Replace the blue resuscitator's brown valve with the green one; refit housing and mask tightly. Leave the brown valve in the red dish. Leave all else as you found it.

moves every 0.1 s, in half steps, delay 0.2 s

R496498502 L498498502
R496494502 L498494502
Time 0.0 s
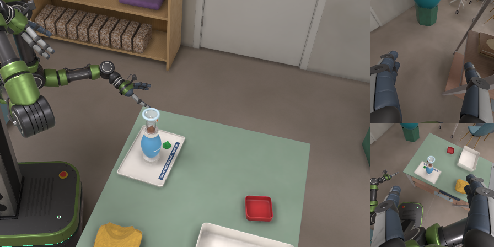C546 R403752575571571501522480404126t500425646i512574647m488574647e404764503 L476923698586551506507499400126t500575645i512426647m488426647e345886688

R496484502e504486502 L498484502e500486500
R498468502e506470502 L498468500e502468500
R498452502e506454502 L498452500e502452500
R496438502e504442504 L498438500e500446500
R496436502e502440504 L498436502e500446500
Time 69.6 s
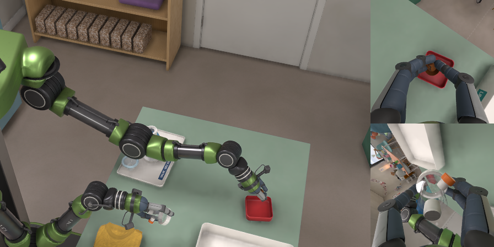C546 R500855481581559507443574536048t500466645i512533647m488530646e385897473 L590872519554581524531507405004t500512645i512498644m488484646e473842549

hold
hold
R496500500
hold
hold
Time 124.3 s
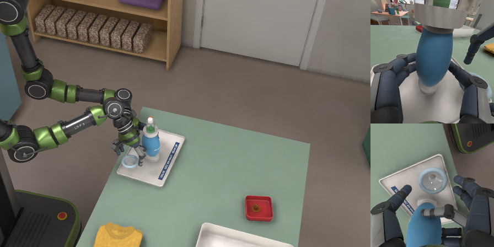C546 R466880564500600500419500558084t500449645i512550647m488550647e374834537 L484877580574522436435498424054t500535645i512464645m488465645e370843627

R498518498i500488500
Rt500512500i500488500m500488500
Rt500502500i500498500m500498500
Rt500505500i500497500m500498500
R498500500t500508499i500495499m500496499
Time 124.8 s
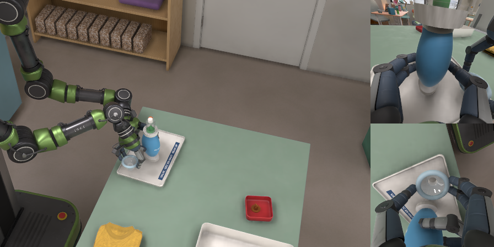C546 R466884564500600500419500558061t500461645i512539647m488539647e374834537 L484877580574522436435498424054t500535645i512464645m488465645e370843627

Rt500509499i500494499m500495499
Rt500510499i500492499m500492499
Ri500492499
Ri500491499m500492499
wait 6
R498496500
R498490498
R498474494
R497454488
R494430479
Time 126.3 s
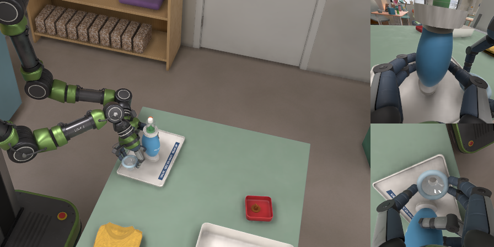C546 R466884564500600500419500558057t500463645i512538646m488537646e374834537 L484877580574522436435498424054t500535645i512464645m488465645e370843627

R492410469502500498500
R493392463
R495382459502500498500
R501376466502500498500
R508374477502500498500
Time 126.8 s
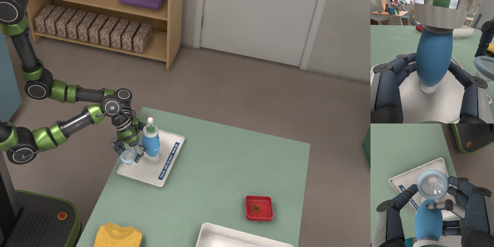C546 R465867559501600501419500558057t500464645i512538646m488537646e374834535 L484877580574522436435498424054t500535645i512464645m488465645e370843627

R516374495
R527378514502500500500
R537388537
R548400556
R556420575
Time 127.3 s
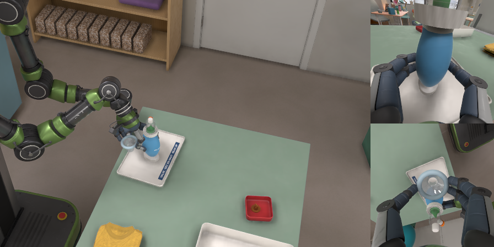C546 R469841557502600503419500558057t500464645i512538646m488537646e385827539 L484877580574523436435498424054t500535645i512464645m488465645e370843627

R561440585498500500500
R559462587496500502500
R552478579
R539492559498500502500
R527498538498500500500
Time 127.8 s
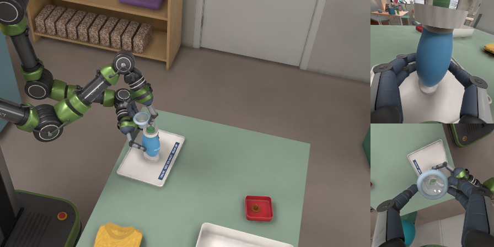C546 R481827573501600501419500558057t500464645i512538646m488537646e399812550 L484877580574522436435498424054t500535645i512464645m488465645e370843627

R512500519
R505500506
hold
hold
hold
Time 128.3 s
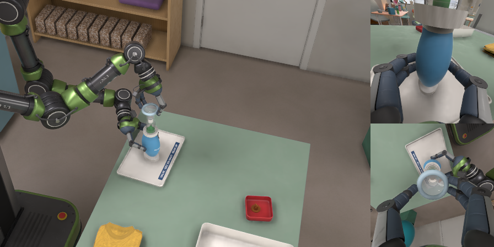C546 R485827580500600500419500558057t500464645i512538646m488537646e402807554 L484877580574522436435498424054t500535645i512464645m488465645e370843627

R496500498
R496502498
R496506498
R496508498
R496514498500500498500
R496516498
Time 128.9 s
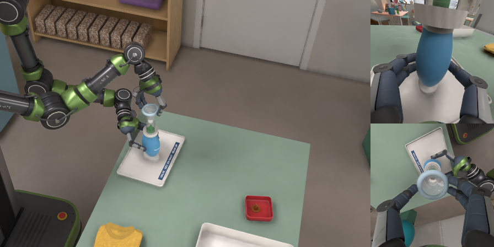C546 R485828580500600500419500558057t500464645i512538646m488537646e401808553 L484877580574522436435498424054t500535645i512464645m488465645e370843627

R496518498
R498516498
R498514500
R498508500
hold
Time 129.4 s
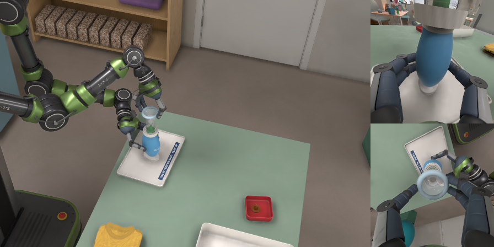C546 R485831580501600500419501558057t500464645i512538646m488537646e400810553 L484877581574522436435498424054t500535645i512464645m488465645e370843627

R498500498
R498500498
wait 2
Rt500507499i500495500m500496500
Rt500502500i500498500m500499500
Rt500499500i500501500m500501500
Rt500498500i500502500m500502500
Rt500497500i500503500m500503500
R496494498t500496500i500504500m500504500
R496488498500500502500t500496500
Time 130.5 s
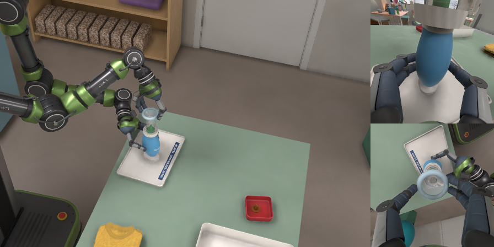C546 R485832580501600500419501558060t500462645i512539646m488539646e400810553 L484877581574522436435498424054t500535645i512464645m488465645e370843627

R496480498t500496500i500501500
R498480500
R498484500
R496490498
R496494498
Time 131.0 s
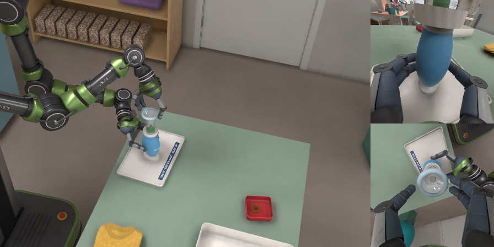C546 R485830580500600500419500558068t500457645i512542646m488542646e401808553 L484877581574522436435498424054t500535645i512464645m488465645e370843627

hold
hold
Rt500504500i500496500m500496500
Rt500512500i500488500m500488500
Rt500512500i500488500m500488500
Rt500504500i500497500m500497500
